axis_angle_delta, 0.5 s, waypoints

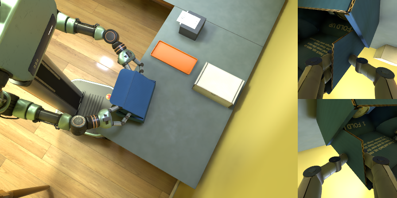R 432 -100 127, 77 53 -36, -42 84 33, 0, tips 0 -8 144, 12 7 147, -12 12 146. L 437 99 126, 75 -56 -37, 46 83 -33, 0, tips 0 11 144, 12 -6 146, -12 -7 146. Base. Camera 594 -303 1198, -8 27 -96, 97 25 -1

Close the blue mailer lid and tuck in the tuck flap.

right position: 0.0 0.0 -1.1; rotation: -0.42 -0.84 0.35 2.1; thumb: 0.0 0.4 -0.1; index: 0.0 -1.1 -0.5; middle: 0.0 -0.4 -0.1
left position: -0.1 -0.1 -0.9; rotation: 0.41 -0.84 -0.36 2.5; thumb: 0.0 -0.4 -0.1; index: 0.0 0.8 -0.3; middle: 0.0 0.4 -0.2
base: 0.0 0.0 0.0
